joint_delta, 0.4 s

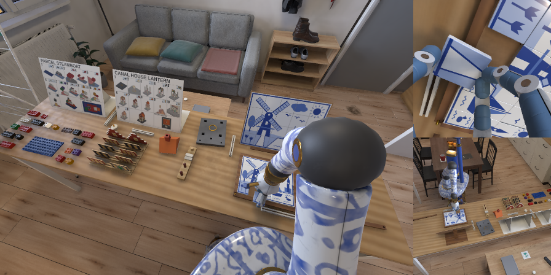R joints -55 33 -19 131 29 21 -14, 333 205 56, 1 -1 -100, 91 42 0, 33, tips 0 -58 148, 7 4 146, -6 4 146. Torso joints 534. Base. Head 45 54. Camera -8 203 789, 42 42 -81, 71 -71 0

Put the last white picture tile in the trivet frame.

R506518539494498478469485t500504501i496497498m504497498 B500500500
